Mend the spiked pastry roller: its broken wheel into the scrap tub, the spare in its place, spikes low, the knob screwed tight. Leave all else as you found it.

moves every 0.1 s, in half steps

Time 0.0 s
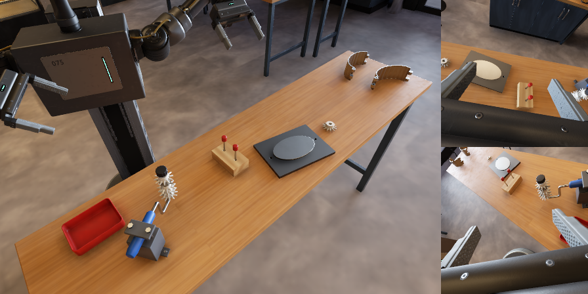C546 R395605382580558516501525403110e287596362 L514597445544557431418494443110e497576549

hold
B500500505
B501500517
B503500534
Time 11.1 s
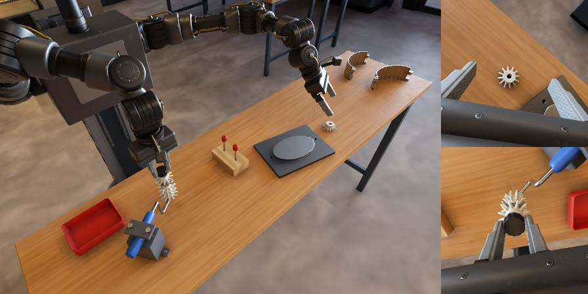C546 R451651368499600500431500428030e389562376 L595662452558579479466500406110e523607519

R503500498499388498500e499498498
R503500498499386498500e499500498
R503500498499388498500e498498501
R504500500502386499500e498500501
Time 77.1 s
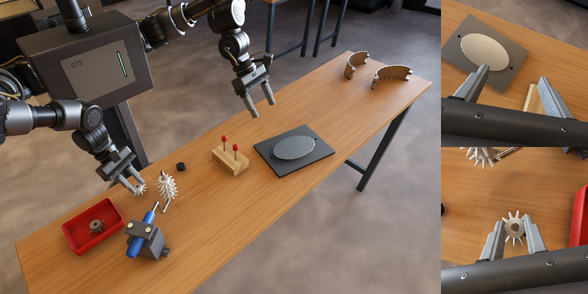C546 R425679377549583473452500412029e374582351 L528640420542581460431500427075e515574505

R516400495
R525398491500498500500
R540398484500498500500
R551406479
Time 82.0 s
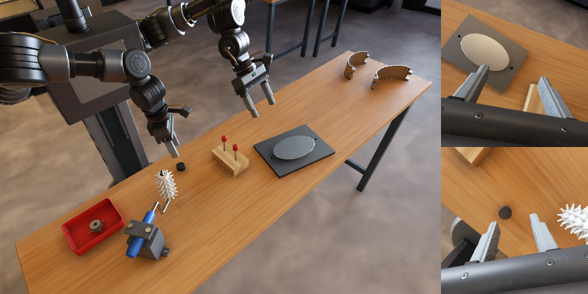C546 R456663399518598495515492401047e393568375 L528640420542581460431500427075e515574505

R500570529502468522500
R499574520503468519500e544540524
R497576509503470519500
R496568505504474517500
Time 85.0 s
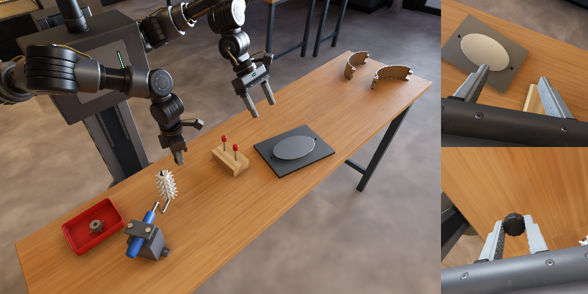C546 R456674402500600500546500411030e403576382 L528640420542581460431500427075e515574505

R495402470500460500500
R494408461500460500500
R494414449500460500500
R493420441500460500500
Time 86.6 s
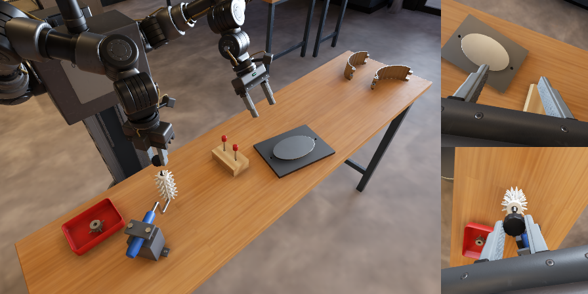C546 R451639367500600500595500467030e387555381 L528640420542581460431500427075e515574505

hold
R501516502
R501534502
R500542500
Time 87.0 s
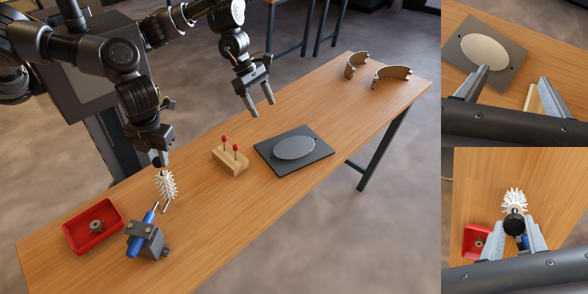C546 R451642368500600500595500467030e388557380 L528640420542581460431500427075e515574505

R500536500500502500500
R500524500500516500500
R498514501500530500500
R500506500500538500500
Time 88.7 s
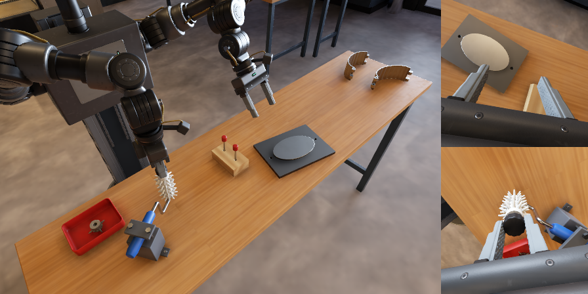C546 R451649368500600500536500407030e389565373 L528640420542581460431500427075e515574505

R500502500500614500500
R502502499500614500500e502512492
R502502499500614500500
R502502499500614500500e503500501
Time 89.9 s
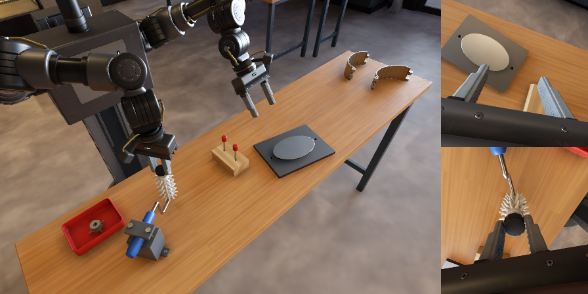C546 R452650368500600500407500537030e389568370 L528640420542581460431500427075e515574505

R499502498500614500500e504500502
R499502498500614500500e503502501
R499502498500614500500e503500501
R499502498500614500500e503502501
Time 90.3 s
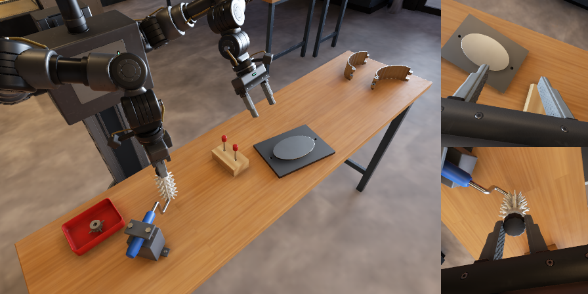C546 R452650368500600500460500591030e389568370 L528640420542581460431500427075e515574505

R499502498500614500500e502502499
R500502500500614500500e502502499
R500502500500612500500
R500502500500606500500e502508496
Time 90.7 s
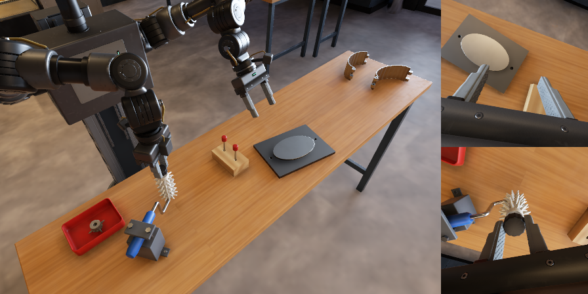C546 R452650368500600500535500594030e390569370 L528640420542581460431500427075e515574504

R500502500500572500500
R500502500500532500500
hold
hold
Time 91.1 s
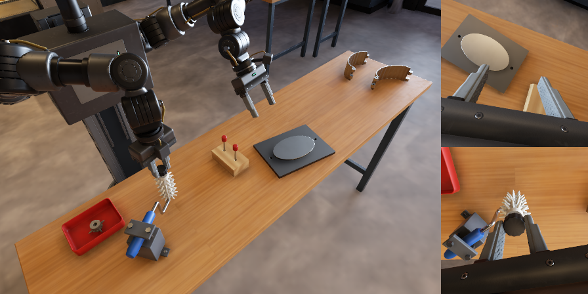C546 R452650368500600500563500578030e390570370 L528640420542581460431500427075e515574505

R500502500500454500511
R500502500500408500500e497480514
R500502500500380500500
R500500500500378500500
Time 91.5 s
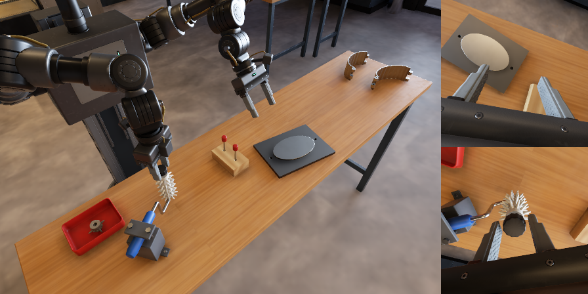C546 R452650368500600500519500598041e389567372 L528640420542581460431500427075e515574505

R500498500500380500500
R498498501500380500500e498472523
R498498501500380500500
R498498501500380500500e500484514
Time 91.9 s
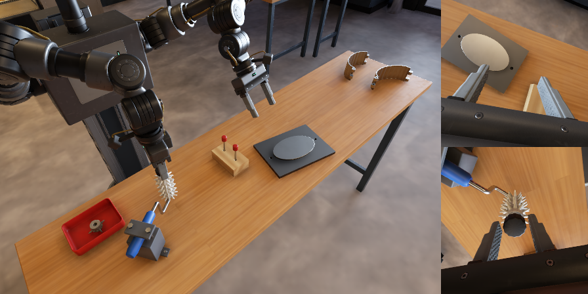C546 R452650368500600500441500581041e389562376 L528640420542581460431500427075e514574505

R500500500500382500500e501498502
R501500497500382500500e501502497
R499500498500382500500
R498500501500380500500e498498501
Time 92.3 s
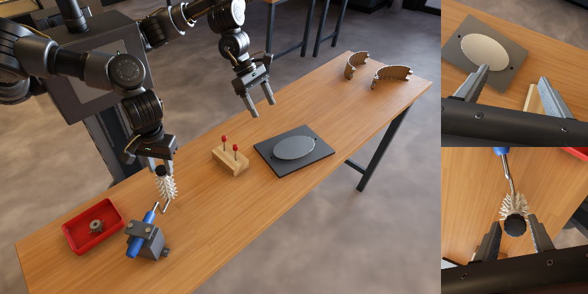C546 R452650367500600500401500514041e389561376 L528640419542581460431500427075e515574505

R499498503500380500500e499502498
R500500500500380500500e500504496
R501500497500382500500e500500500
R499500498500380500500e500498500
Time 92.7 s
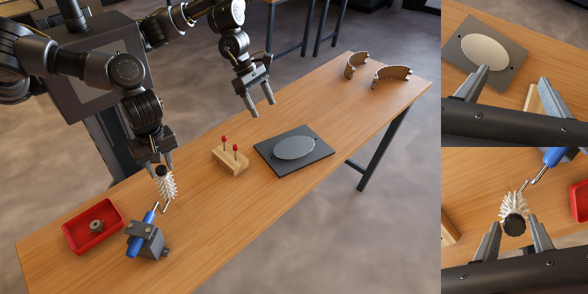C546 R452650368500600500422500437041e389561376 L528640420542581460431500427075e515574505

R500500500500380500500e500500500
R500498500500380500500e500500500
R500500500500380500500e500500500
R500500500500382500500e500500500
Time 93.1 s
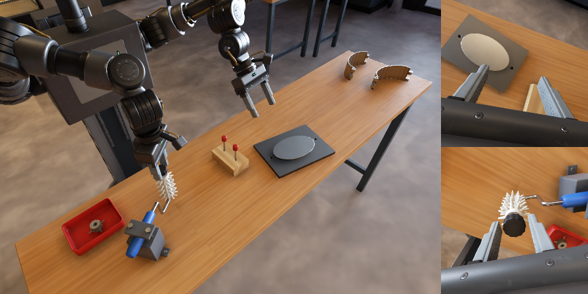C546 R452650368500600500492500400041e389561376 L528640420542581460431500427075e515574505

R500500500500380500500e500500500
R498500501500380500500e500500500
R498498501500380500500e500498500
R500500500500380500500e500500500
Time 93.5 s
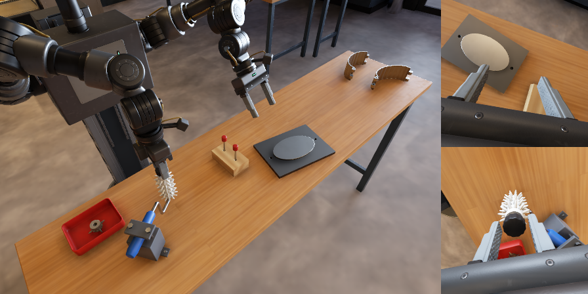C546 R451650368500600500567500425041e389561376 L528640420542581460431500427075e515574505

R500498500501380502500e500502500
R500500500501382502500
R500500500500380500500
R500500500500394500479
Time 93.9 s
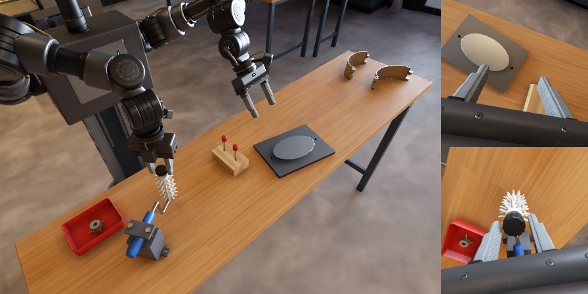C546 R452650367500600500600500497041e389560378 L528640420542581460431500427075e515574505

R499500503500470500500
R498500501500558500500
R500500500502610499500
R500500500502624499500
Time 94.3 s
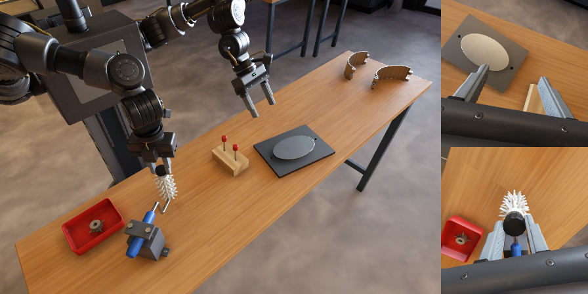C546 R452650368500600500599500483031e389561377 L528640420542581460431500427075e515574505

R500500500500626500500
R500500500500624500500
R500500500499622498500
R500500500499624498500
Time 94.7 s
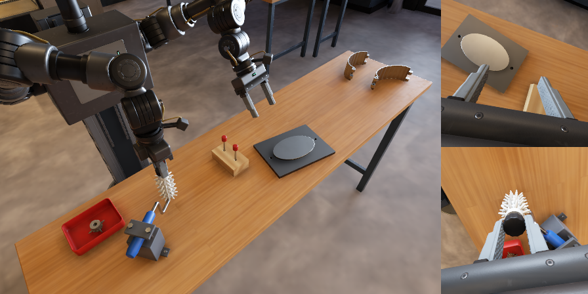C546 R451650368500600500553500415031e389566373 L528640420542581460431500427075e515574505

R500500500500624500500
R500500500500622500500e502512492
R500500500500620500500e500500500
R500500500500622500500e500494504
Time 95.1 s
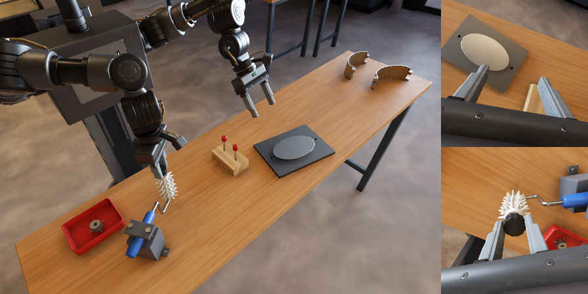C546 R451650368500600501473500404031e389568370 L528640420542581460431500427075e515574505

R500500500498622501500
R500500500498622501500e501500502
R500500500500622500500e499496503
R500500500500622500500e501498502
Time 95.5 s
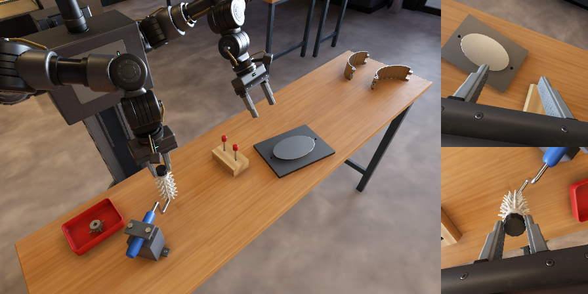C546 R452650368500600501411500455031e389568370 L528640420542581460431500427075e515574505

R500500500498624501500e501500502
R500500500500622500500e504498502
R500500500500622500500e504500502
R500500500501622502500e504502502
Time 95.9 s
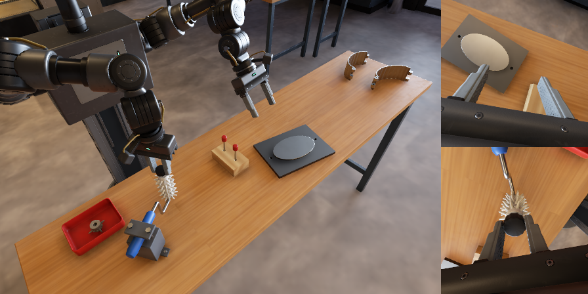C546 R452650368500600500406500535031e389568370 L528640420542581460431500427075e515574505

R500500500501624502500e502500503
R500500500501622502500e503502501
R500500500501624502500e503502501
R500500500501624502500e501500502
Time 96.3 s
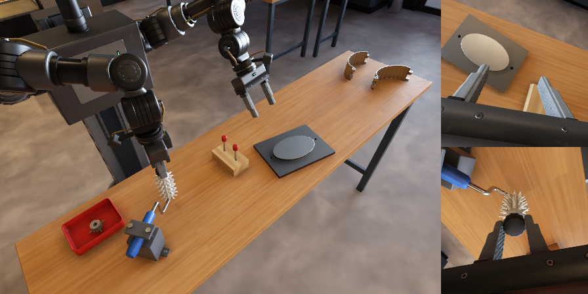C546 R452650368500600500463500593031e389569370 L528640420542581460431500427075e515574505

R500500500501624502500e501500502
R500500500500622500500e501500502
R500500500500622500500
R500500500500614500500e502514492
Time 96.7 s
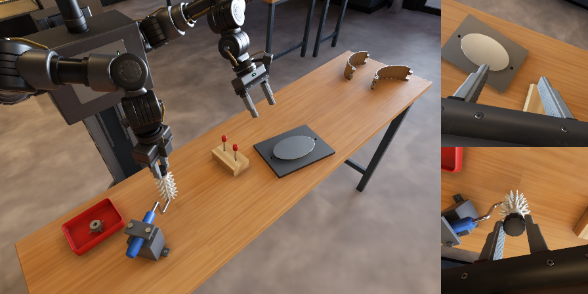C546 R452650368500600500544500590031e390569370 L528640420542581460431500427075e515574505

R500500500500576500500
R500500500500532500500
hold
hold
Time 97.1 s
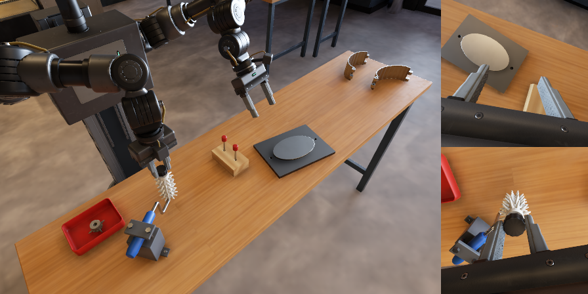C546 R452650368500600500572500570031e390571369 L528640420542581460431500427075e515574505

R500500500500454500510
R500500500500408500500
R500500500500382500500e496476517
R498500501500378500500
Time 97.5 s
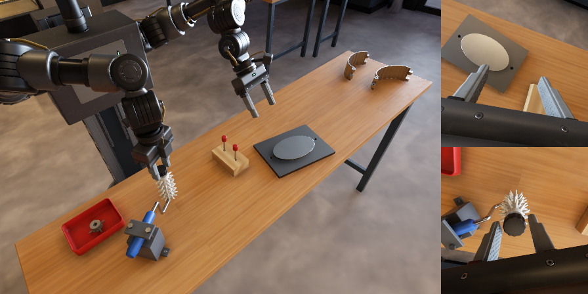C546 R452650368500600500530500595041e390568371 L528640420542581460431500427075e515574505

R498500501500378500500
R500498500500378500500e499474520
R500498500500378500500
R500498500500378500500
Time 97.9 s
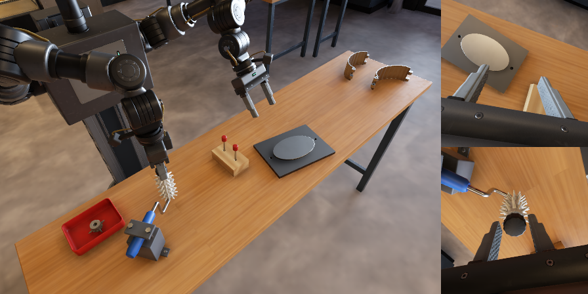C546 R452650368500600500450500587041e389563375 L528640420542581460431500427075e515574505

R500500500500378500500e499488510
R498500501500378500500e499496503
R499500498500378500500e499502498
R499500498500380500500e499502498
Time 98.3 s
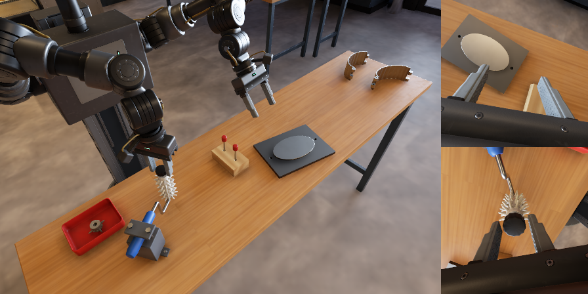C546 R452650368500600500402500522041e389562376 L528640420542581460431500427075e515574505

R500500500500378500500e500500500
R500500500500378500500e501498502
R500500500500378500500e500500500
R500498500500378500500e500500500
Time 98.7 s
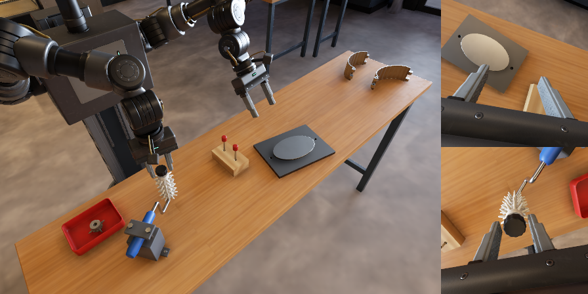C546 R452650368500600500418500443041e389562376 L528640420542581460431500427075e515574505

R500500500500378500500e500500500
R500500500500378500500e499498503
R498500501500378500500e500500500
R498498501500378500500e499500498
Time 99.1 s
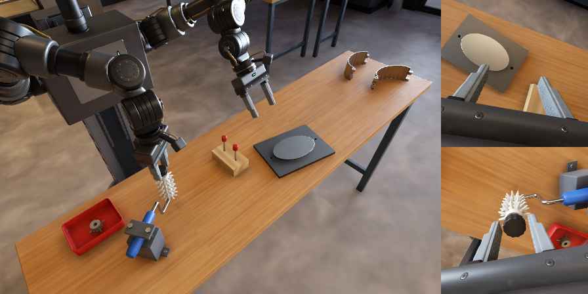C546 R452650368500600500487500401041e389562376 L528640420542581460431500427075e515574505

R500500500500380500500e500498500
R500500500500378500500e501498502
R500500500500378500500e500500500
R500500500500378500500e499502498
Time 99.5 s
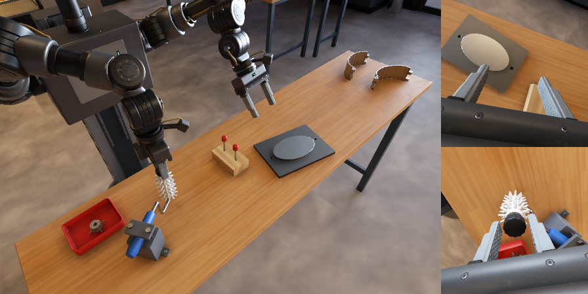C546 R452650368500600500564500423041e389561376 L528640420542581460431500427075e515574505

R500500500500378500500e500500500
R500500500500378500500e499498503
R500498500500378500500
R498498501501394502479
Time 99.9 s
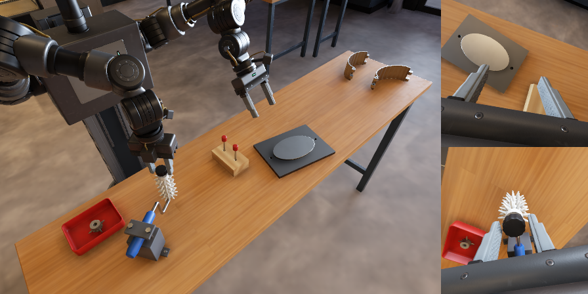C546 R452650368500600500600500495041e389561377 L528640420542581460431500427075e515574505

R498498501501470502500
R498500501500556500500
R502502499499610498500
R501502497500622500500
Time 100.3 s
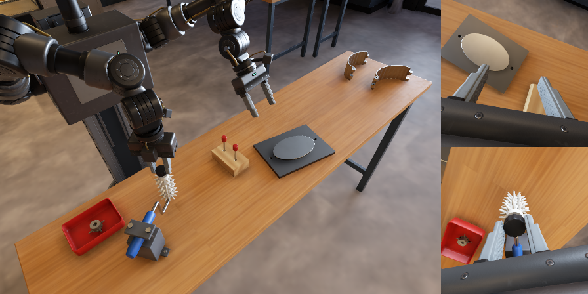C546 R452650368500600500598500480031e389561377 L528640420542581460431500427075e515574505

R501502497500624500500
R499502498500624500500
R499502498499624498500
R499502498500622500500
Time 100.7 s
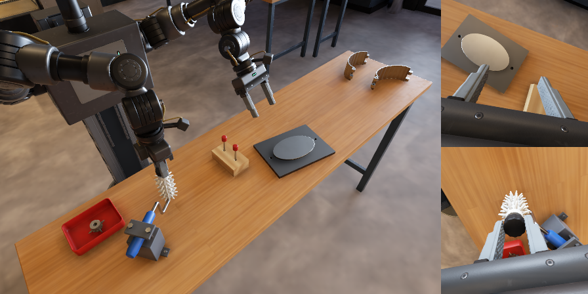C546 R452650368500600500551500414030e389566372 L528640420542581460431500427075e515574505

R499502498500622500500e501516487
R497502499500622500500e500504496
R497502499500622500500
R498502501500622500500e500500500
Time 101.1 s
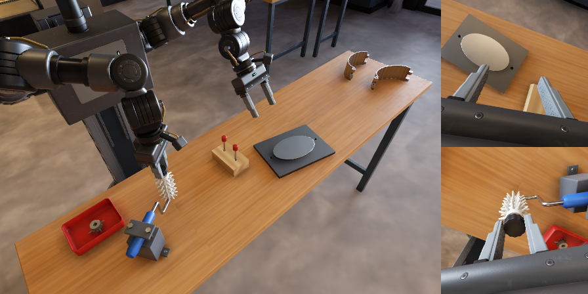C546 R452650368500600500471500404030e390569370 L528640420542581460431500427075e515574505

R498502501500624500500e501498502
R498502501498622501500e502498503
R498502501501622502500e502502499
R498502501501622502500e501500502
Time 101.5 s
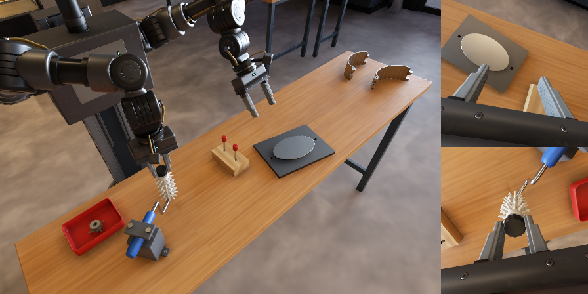C546 R452650367500600500410500457030e389568370 L528640420542581460431500427075e515574504

R499502503500622500500e503502501
R499502503500622500500e503502501
R499502503501622502500e501500502
R499502503500622500500e503502501
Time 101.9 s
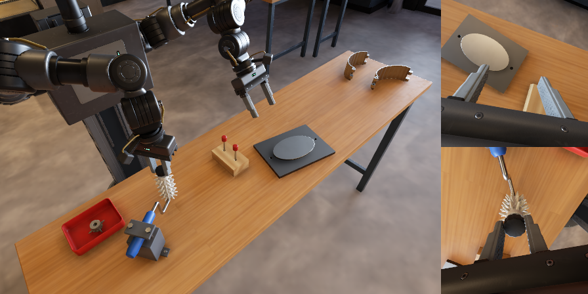C546 R451650367500600500408500538030e389568370 L528640419542581460431500427075e515574504

R501502502500622500500e503502501
R501502502501622502500e503504501
R501502502500624500500e502504499
R501502502500622500500e502502499
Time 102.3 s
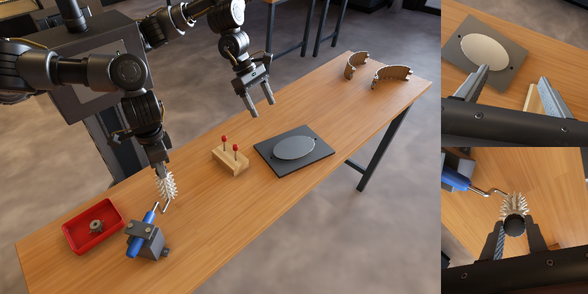C546 R451650368500600500465500594030e390569370 L528640420542581460431500427075e515574505

R503502501500622500500e501500502
R503502501500622500500e502504499
R503502501500622500500e500508496
R502502499500616500500e500506496
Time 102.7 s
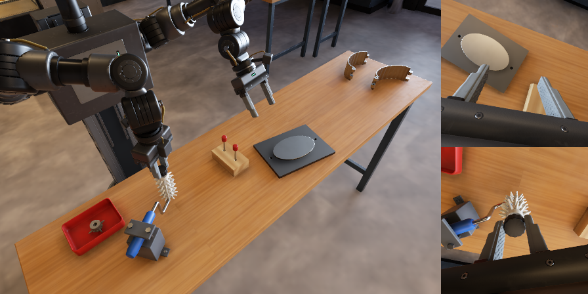C546 R451650368500600500546500589030e390569370 L528640420542581460431500427075e515574505

R502502499500576500500
R502502499500534500500
hold
hold
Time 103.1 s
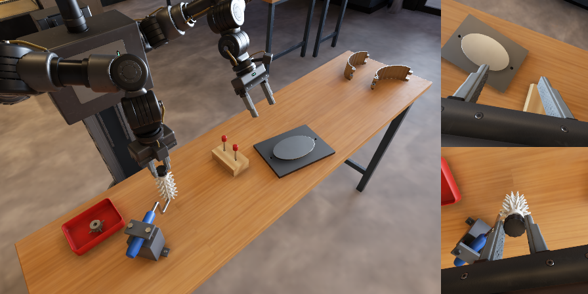C546 R451650368500600500573500568030e390570370 L528640420542581460431500427075e515574505

R500500500500500500500
hold
hold
hold
R502500499500456500511
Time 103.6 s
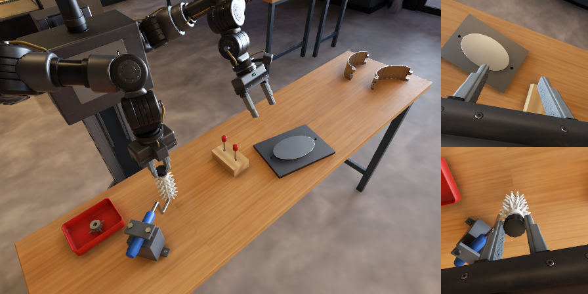C546 R451650368500600500573500568030e390570369 L528640420542581460431500427075e515574505

R502502499500412500500
R502502499500386500500
R500500500500386500500e497474518
R500498500500386500500
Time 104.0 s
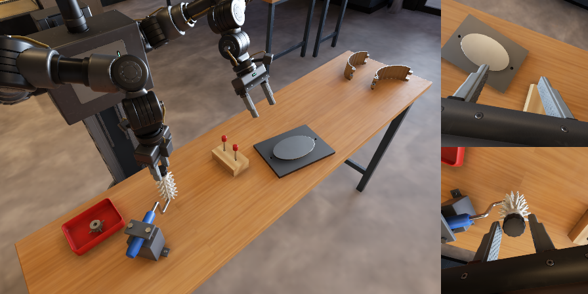C546 R452651368500600500516500599041e390567372 L528640420542581460431500427075e515574505

R499498498500386500500
R498500501500384500500e497476521
R500500500500384500500
R500498500500386500500e497488509
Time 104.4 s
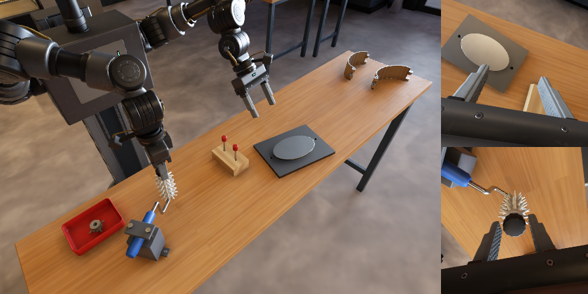C546 R452650368499600500442500581041e389562376 L528640420542581460431500427075e515574505

R500500500502388499500e499500498
R500500500502386499500e497504492
R499500498500384500500e498502497
R500500500499384498500e499500498
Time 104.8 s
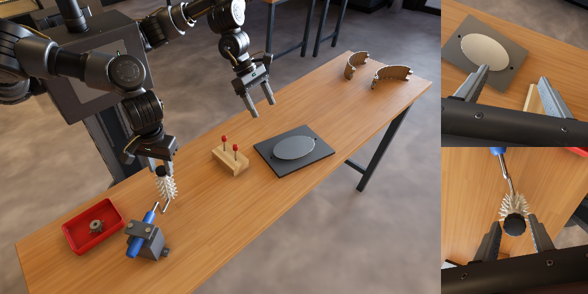C546 R452650368500600500402500518041e389562376 L528640419542581460431500427075e515574505

R500500500500386500500e498500501
R498500501500386500500e498498501
R500498500500386500500e499498503
R500500500500384500500e498498501
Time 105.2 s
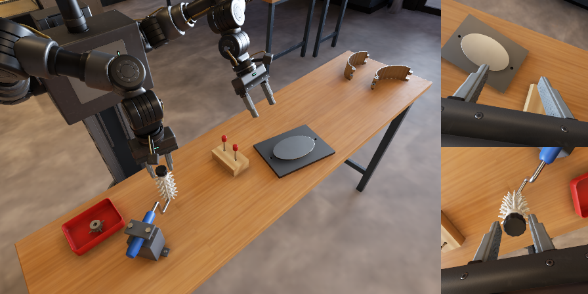C546 R452650368500600500417500444041e389562376 L528640420542581460431500427075e515574505

R500500500500384500500e499500498
R500500500500384500500e500502496
R500500500500386500500
R499500498500386500500e498498501
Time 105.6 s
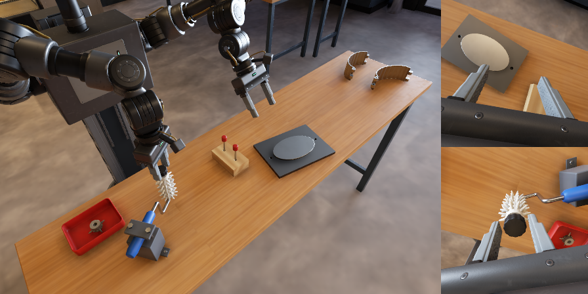C546 R452650368500600500481500402041e389561376 L528640420542581460431500427075e515574505

R498498501500384500500e497500499
R500498500502386499500e499502498
R500500500500386500500e500500500
R500500500500386500500e502502499
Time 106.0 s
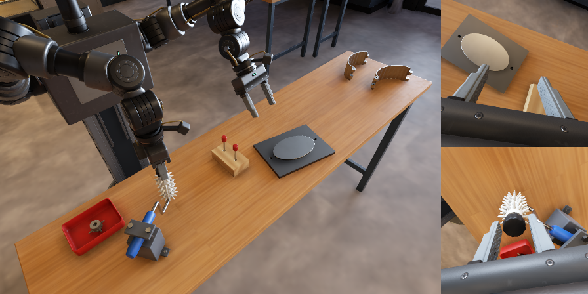C546 R452650368500600500555500417041e389561376 L528640420542581460431500427075e515574505

R498500501500386500500
R500500500500386500500e499498503
R500500500500386500500
R500500500500386500500
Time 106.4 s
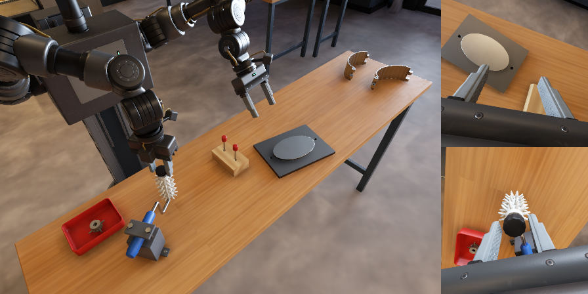C546 R452650368500600500598500480041e389561377 L528640420542581460431500427075e515574505

R500498500500400500479
R498500501500474500500
R498500501500558500500
R499500498500612500500
